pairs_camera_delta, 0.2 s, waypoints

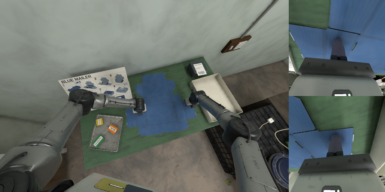R 350 66 906, -1 36 93, 99 -14 7, 0. L -36 119 886, -1 35 94, 99 -14 6, 0. Base. Head 13 69. Camera 883, 0 -37 -93

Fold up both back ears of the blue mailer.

R: position x=+11 y=+13 z=+2 rotation rx=-0.4 ry=+0.7 rz=-0.5 | L: position x=+10 y=+16 z=+2 rotation rx=-0.6 ry=+0.7 rz=-0.3 | base forward=+0 left=+0 turn_left=+0.0
